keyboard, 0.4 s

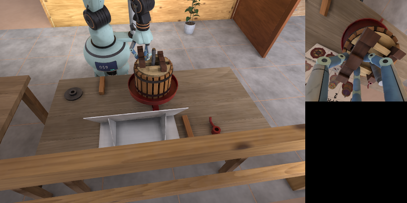R -43 512 738, -3 100 1, 99 3 13, 34, tips 0 -29 147, 19 13 145, -18 13 145. Base. Camera 809, 1 76 65, 100 -2 0

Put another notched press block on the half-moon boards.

> d7 f6 w2 x15
